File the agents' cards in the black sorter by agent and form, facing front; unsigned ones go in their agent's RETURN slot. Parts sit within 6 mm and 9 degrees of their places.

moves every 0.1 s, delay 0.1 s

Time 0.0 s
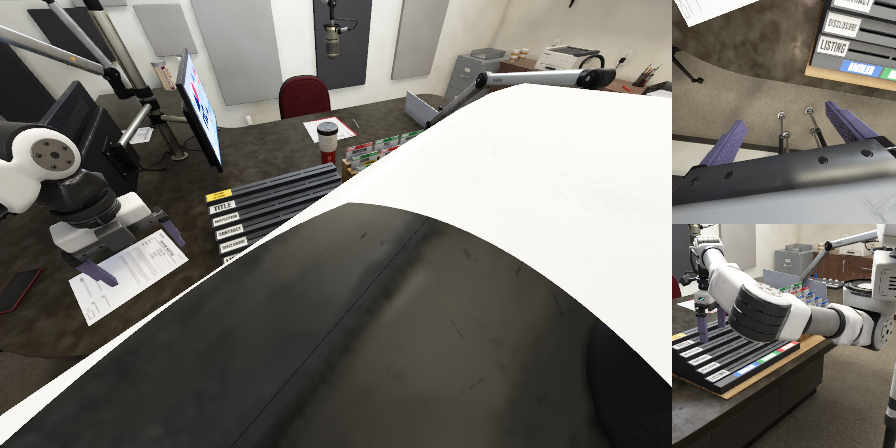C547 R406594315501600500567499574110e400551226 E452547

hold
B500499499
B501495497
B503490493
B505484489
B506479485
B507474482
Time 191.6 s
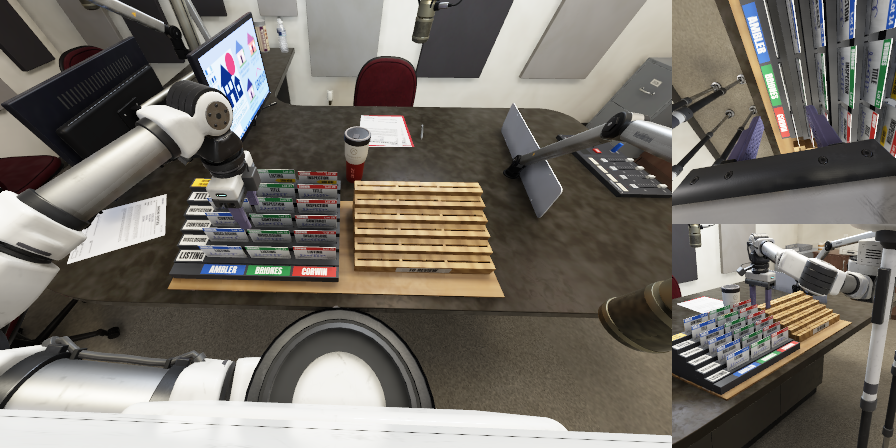C552 R449599336501600499503501600060e411553255 E502552

done
